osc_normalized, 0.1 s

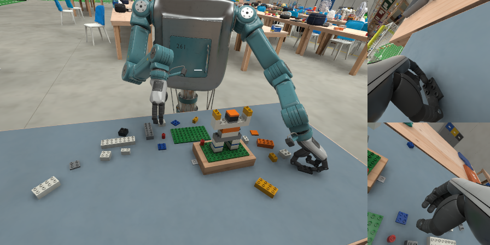R 520 -67 128, 0 0 -100, 100 0 0, 25, tips 15 27 124, 24 66 126, 6 67 125. L 566 487 2, 0 0 -100, -27 -96 0, 20, tips 17 -22 107, 17 -70 107, 6 -44 66. Base. Camera 1096 63 524, -82 -6 -57, -11 99 6

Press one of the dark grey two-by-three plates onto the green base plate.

[0.000, 0.000, 0.000, 0.000, 0.000, 0.000, 0.48, 0.000, 0.000, 0.000, 0.000, 0.000, 0.000, 0.000, 0.000, 0.000, 0.000, -0.001, 0.026, 0.000, 0.000, 0.000, 0.91, 0.000, 0.000, 0.000, 0.000, 0.000, 0.000, 0.000, -0.006, -0.011, 0.000, 0.000, 0.000]
